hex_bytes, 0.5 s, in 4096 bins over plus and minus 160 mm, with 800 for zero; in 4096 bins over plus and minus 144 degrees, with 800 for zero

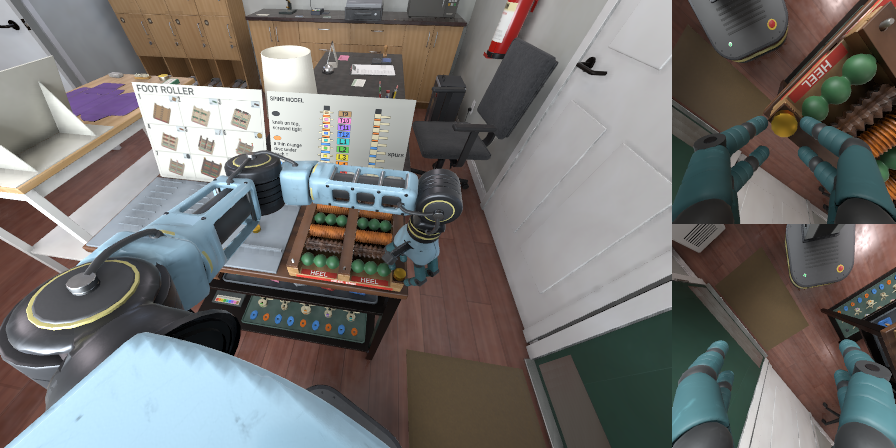R 396 286 -23, 0 100 0, -74 0 67, 112, tips 19 -66 131, 19 66 131, -19 66 131, -19 -66 131. L 159 476 280, -1 100 0, -57 -1 82, 32, tips 18 24 131, 19 -24 131, -19 -24 131, -19 24 131. Base. Head 33 49. Camera 549, 0 75 66, 100 0 0

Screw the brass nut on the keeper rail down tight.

8008008008008008000008008008008008008008008008008008008007FC81A7FB8037FC7A5B60800800800800800800800800800800800800800800800800800
